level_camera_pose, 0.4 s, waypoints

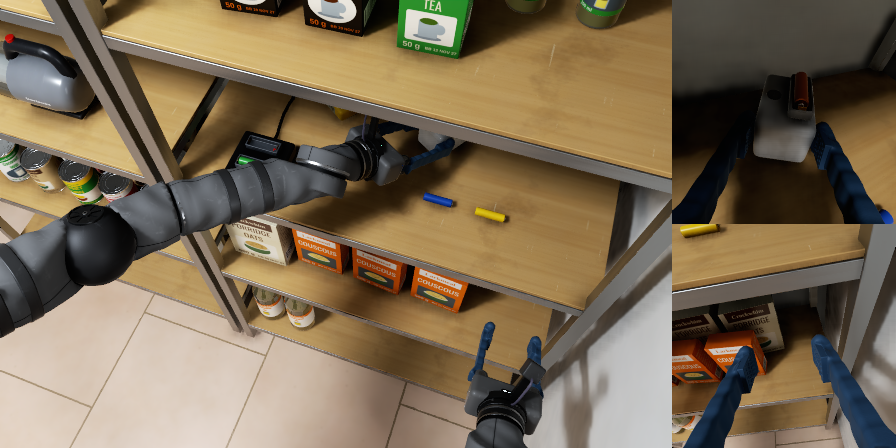R 242 945 304, 30 50 82, 94 0 -34, 57. L 128 835 641, 73 40 56, 61 0 -79, 59. Camera 1722, -4 87 49, 100 4 0
R561736326530550582594500466057 L532709410573540556561500421059

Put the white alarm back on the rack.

L532709410573539556561500421046
